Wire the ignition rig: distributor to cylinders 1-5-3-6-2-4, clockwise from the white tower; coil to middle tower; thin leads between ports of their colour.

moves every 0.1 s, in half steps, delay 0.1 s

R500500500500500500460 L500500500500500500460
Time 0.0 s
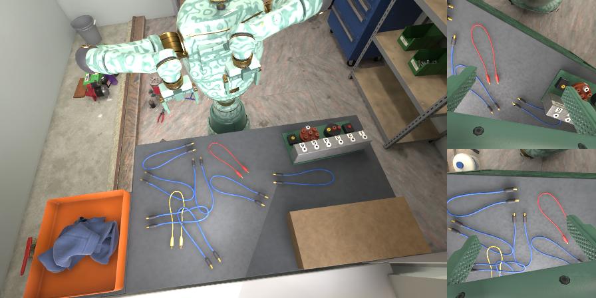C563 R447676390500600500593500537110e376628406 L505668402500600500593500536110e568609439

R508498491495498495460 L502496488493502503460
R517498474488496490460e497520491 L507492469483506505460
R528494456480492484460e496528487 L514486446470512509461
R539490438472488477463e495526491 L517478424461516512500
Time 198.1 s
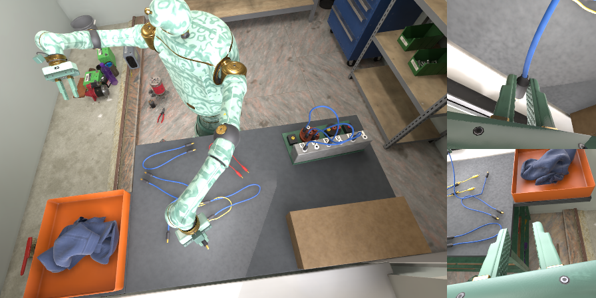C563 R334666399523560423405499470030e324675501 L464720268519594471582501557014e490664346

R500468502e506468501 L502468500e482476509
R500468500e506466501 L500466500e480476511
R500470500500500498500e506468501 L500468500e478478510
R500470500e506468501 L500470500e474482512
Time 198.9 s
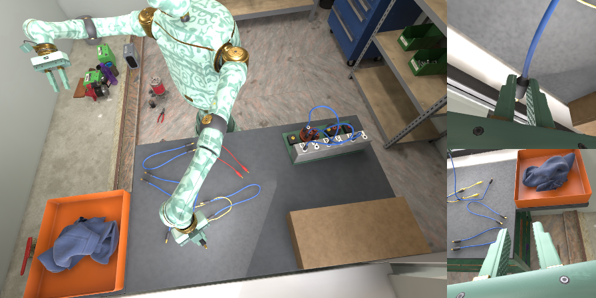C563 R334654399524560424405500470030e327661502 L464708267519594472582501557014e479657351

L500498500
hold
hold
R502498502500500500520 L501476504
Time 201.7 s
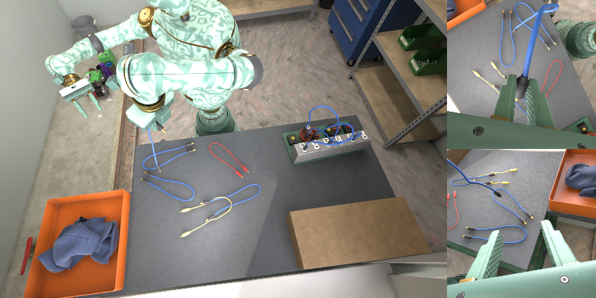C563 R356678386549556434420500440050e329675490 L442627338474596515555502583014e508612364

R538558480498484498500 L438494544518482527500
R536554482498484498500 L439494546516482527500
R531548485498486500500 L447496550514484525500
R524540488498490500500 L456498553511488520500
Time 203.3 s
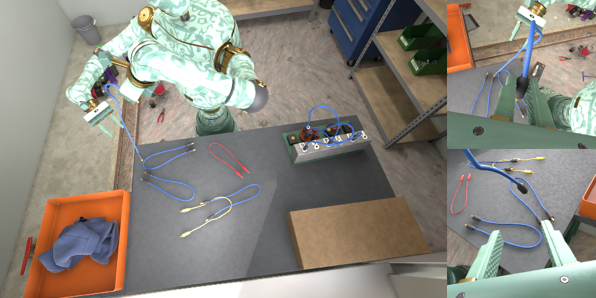C563 R369701378564553444434500425050e335687480 L420626364440577522535500594014e512626356

L500498500
hold
hold
hold
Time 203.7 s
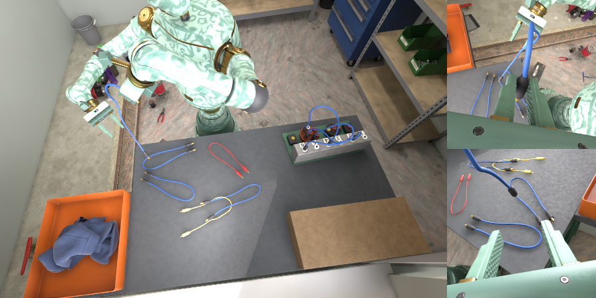C563 R369700378564553444434500425050e335687480 L420626363440577522535500594014e512626356

hold
hold
hold
hold
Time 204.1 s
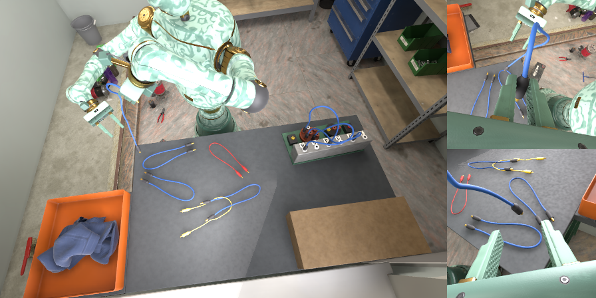C563 R369700378564553444434500425050e335687480 L420626363440577522535500594014e512626356

hold
hold
hold
hold
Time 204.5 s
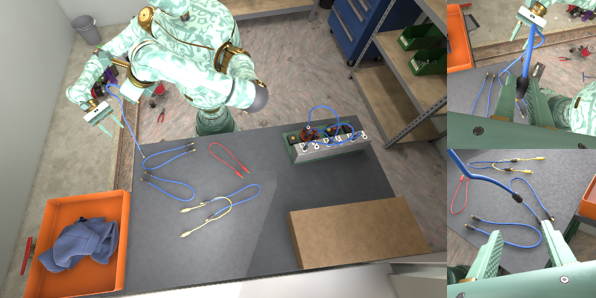C563 R369700378564553444434500425050e335687480 L420626363440577522535500594014e512626356

hold
hold
hold
hold
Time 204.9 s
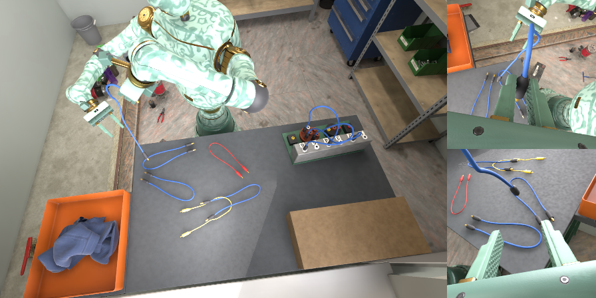C563 R369700378564553444434500425050e335687480 L420626363440577522535500594014e512626356

hold
hold
hold
hold
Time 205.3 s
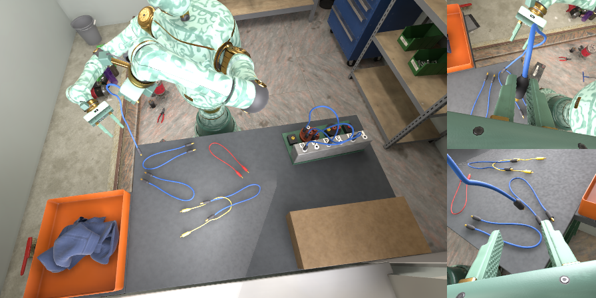C563 R369700378564553444434500425050e335687480 L420626363440577522535500594014e512626356

hold
hold
hold
hold
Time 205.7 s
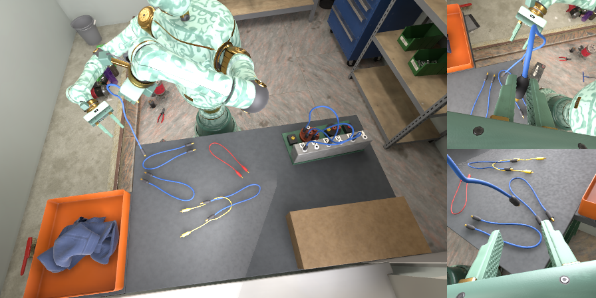C563 R369700378564553444434500425050e335687480 L420626363440577522535500594014e512626356

hold
hold
hold
hold
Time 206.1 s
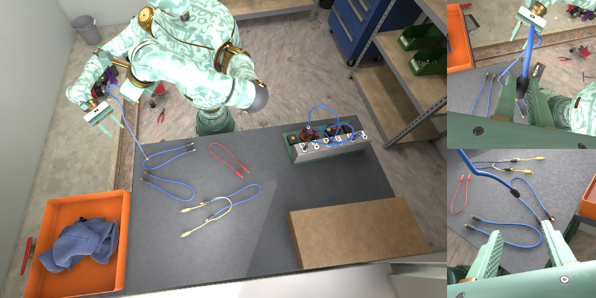C563 R369700378564553444434500425050e335687480 L420626363440577522535500594014e512626356

hold
hold
hold
hold
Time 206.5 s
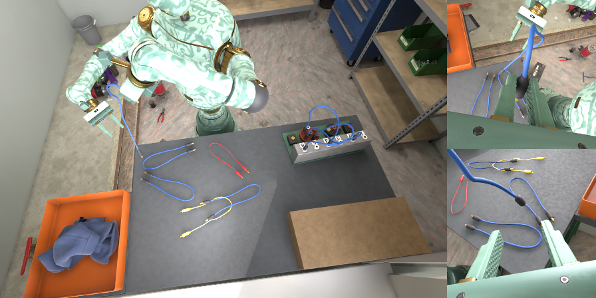C563 R369700378564553444434500425050e335687480 L420626363440577522535500594014e512626356

hold
hold
hold
hold
